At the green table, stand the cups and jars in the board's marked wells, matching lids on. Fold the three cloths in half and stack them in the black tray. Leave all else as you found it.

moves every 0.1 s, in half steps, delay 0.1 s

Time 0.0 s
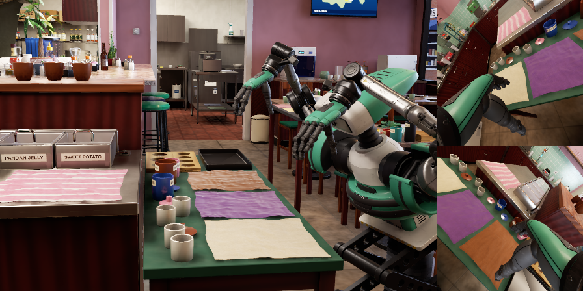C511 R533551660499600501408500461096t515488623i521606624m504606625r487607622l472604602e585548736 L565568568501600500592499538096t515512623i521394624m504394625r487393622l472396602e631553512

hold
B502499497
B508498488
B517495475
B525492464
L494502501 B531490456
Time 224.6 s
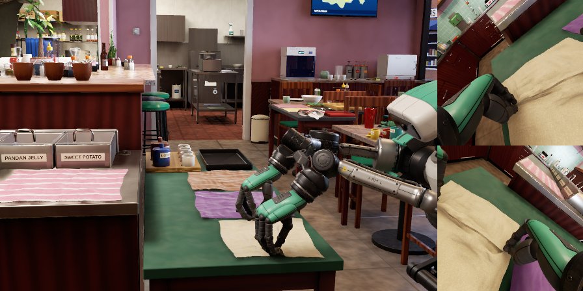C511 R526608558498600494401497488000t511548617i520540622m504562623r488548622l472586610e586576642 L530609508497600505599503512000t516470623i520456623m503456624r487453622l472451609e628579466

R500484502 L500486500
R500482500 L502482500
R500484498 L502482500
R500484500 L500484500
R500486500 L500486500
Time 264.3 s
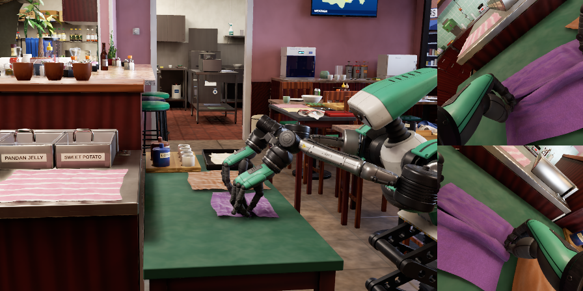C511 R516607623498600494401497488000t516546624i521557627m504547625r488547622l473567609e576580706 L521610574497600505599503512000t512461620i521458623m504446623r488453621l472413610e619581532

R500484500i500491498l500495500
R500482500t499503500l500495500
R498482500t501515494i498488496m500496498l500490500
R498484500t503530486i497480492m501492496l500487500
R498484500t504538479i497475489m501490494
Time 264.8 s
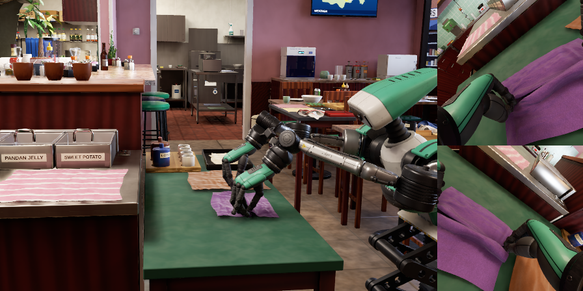C511 R516604623498600494401497488000t516546625i521554627m504546625r488547622l472558609e576579705 L521610574497600505599503512000t512461620i521458623m504446623r488453621l472413610e619581532

R500486500
R500490500
Rm500492495
Rt500497500i500497499m499504501r500502500
Rt499494500i500499500m499506501r500504500l500504500
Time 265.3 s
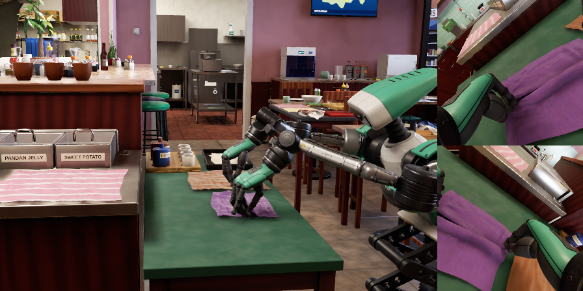C511 R516601623498600494401497488000t515548624i522553626m505545625r488547622l472549609e576577704 L521610574497600505599502512000t512461620i521458623m504446623r488453621l472413610e619581532

Rm498506501
hold
Rt499499499i500496499m499503501
Rt500502499i500497499
Rt501510496i499494498m501498499
Rt501513495i499493497m501497498
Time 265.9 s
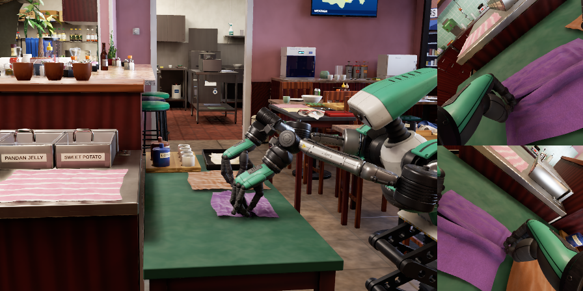C511 R516601623498600494401497488000t514542624i522552626m503550625r488551622l472553609e576577704 L521610574497600505599502512000t512461620i521458623m504446623r488453621l472413610e619581532

Rt501508497i499496498m500498499r500501500
R502500499t500495500i500507501m500508501r499509501l499508502
R503500497498500500500t500477502i501523503m499520502r499523501l499521502
Rt500468501i501529500m499526501r500527501l500525501
R503498497496500499500t500471501i499521500m501523500r501519499l500519499
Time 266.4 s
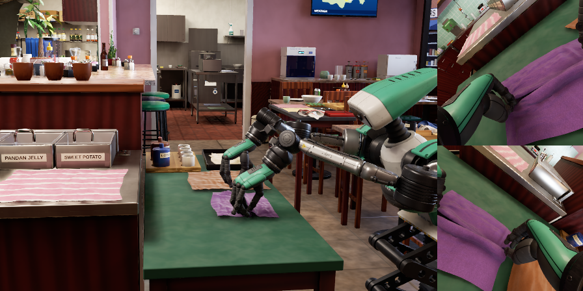C511 R516601622498600494401498488015t514533624i523565628m503562626r487565623l471566611e576578704 L521610574497600505599502512000t512461620i521458623m504446623r488453621l472413610e619581532

R503498497i499514498m501515499r501510499l501511499
R503498497496500499500i499505499r500506499l501508498
hold
R503500497498500500500t501500500i499500499l501503499
R503498497498500500500
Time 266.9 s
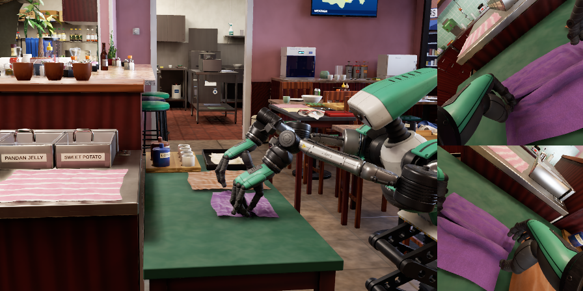C511 R516601622499600491401498488057t514510624i522583626m504582626r487582622l472585609e576578704 L521610574497600505599502512000t512461620i521458623m504446623r488453621l472413610e619581532

R503498497496500501500
R503498497
R503500497498500500500
R503498497498500500500
R500498498496500499500
